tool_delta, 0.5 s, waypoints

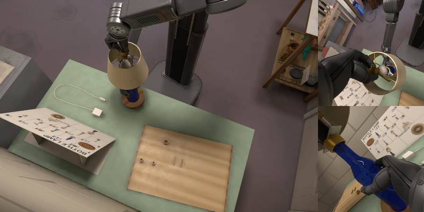R -109 996 503, 68 3 -73, -73 0 -68, 48, tips 13 6 104, 18 67 105, 3 67 105, -11 69 102, -24 71 92. L -115 699 516, 20 95 -24, 62 -32 -72, 16, tips 14 -25 104, 20 -53 105, 5 -55 105, -8 -33 53, -18 -32 48. Base. Camera 1126, 2 92 39, 100 -2 0

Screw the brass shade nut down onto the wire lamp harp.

R500500500500500500485t498517499i499491499m500496500r500498499l501496501 L499501500500456634485t499483495i499508497m500511496r499500496l500500497 B500500500
